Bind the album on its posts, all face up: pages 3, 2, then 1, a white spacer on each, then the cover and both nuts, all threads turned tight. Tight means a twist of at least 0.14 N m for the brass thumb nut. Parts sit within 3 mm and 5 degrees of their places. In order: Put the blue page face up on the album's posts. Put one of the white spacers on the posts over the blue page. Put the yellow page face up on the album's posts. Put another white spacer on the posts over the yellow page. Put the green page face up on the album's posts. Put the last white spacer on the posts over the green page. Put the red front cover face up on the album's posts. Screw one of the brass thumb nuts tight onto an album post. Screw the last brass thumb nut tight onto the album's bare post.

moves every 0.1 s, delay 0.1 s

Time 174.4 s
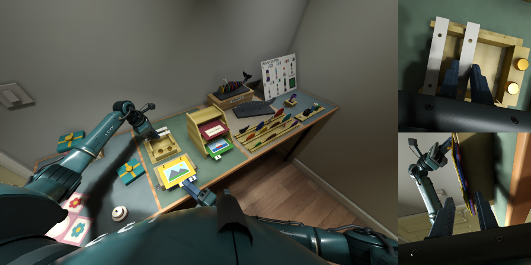C545 R485632311423500564500600500031e592600257 L447630374536591520550500413018e405589292 E510545

R531498501498500499500 L510477482
R535497512497500498500 L517486470
R539497521496500497500 L523493462
R542497525496500497500 L525497458
R543496527496500497500e523469511 L526499455
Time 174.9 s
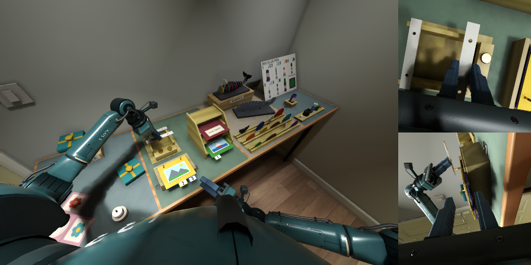C545 R503631316423506564504600495031e604592255 L454622361535591521550500413018e401590286 E510545

R542497526495500497500 L527500455
R541497528495500497500 L526500457
R538498529496500498500 L524500460e501510483
R528499530497500498500 L519502467
R517501529 L515506475
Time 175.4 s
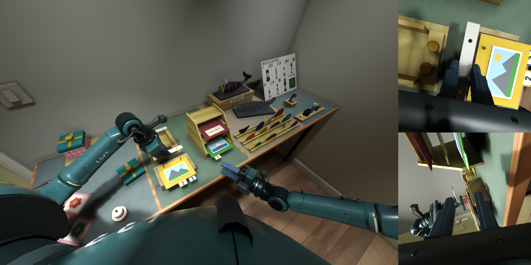C545 R524629330424514563508599488031e614576261 L467621339536591521550500413018e399595276 E510545

R508502522 L508509486
R503502514 L503510495
R500501507 L500507500
L500503500
hold
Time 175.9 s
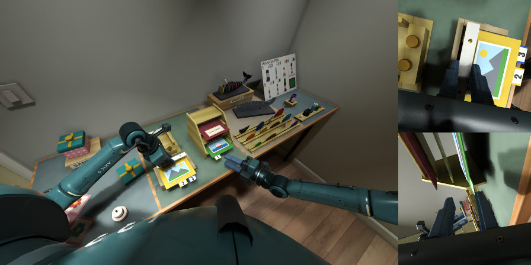C545 R527630339424515563509599487031e612573266 L470625334536591520550500413018e399598272 E510545

hold
R498502502 L500502500
R495504504 L500504500
R491506507 L500507500
R488506510 L500507500
R488505510 L500508500
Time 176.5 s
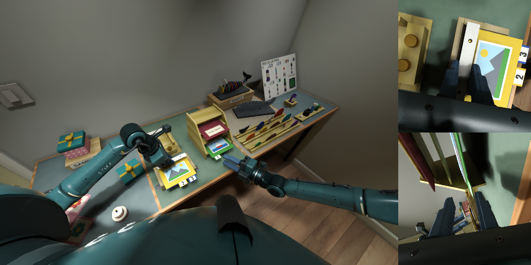C545 R526631341424515563509599487031e610574268 L470627334536591520550500413018e399598271 E510545

R489503509 L500507500
R492502507499500500500 L500505500
R493501505
R496501503
hold
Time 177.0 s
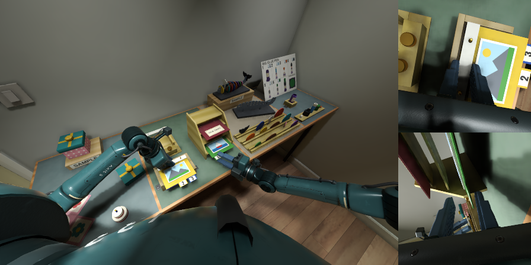C545 R520633345424516563509599486031e605576271 L470630334536591520550500413018e399598270 E510545

hold
hold
R500500500500500500469 L500500500500499500515
hold
hold
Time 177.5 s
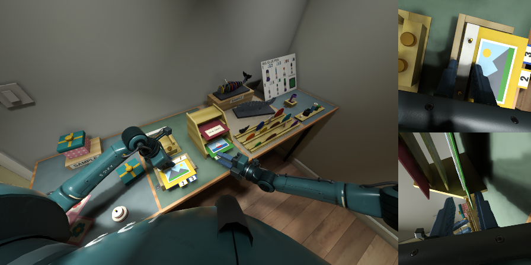C545 R520633345424516563509599486026e605577272 L470630334536591520551500414028e399598270 E510545

hold
hold
hold
R501499499501500501500 L500497500
R502498497503500502500 L500492500
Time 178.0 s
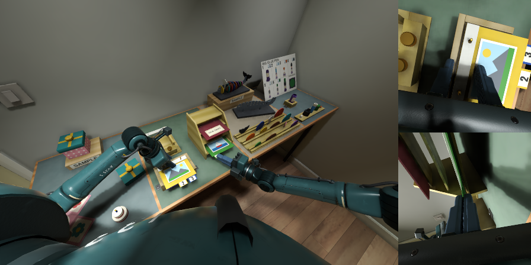C545 R520633345424515563509599486001e605577272 L470630334536591520551500414033e399598270 E510545

R504496494505500503500 L499482502
R505493491508500504500 L498472504
R508493487509500505500 L494470513
R510494483507500504500 L488477525e503493518
R515496475504500503500e514497486 L482489537501500499500
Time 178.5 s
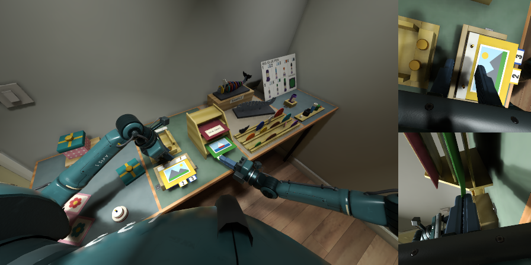C545 R523630340423503564502600498001e606579268 L468618337535591521551500414033e399596275 E510545

R520497466 L479500544
R516498463 L478506544501500499500
R503497466 L480506540
R484494473 L485505532
R466492480 L490504521
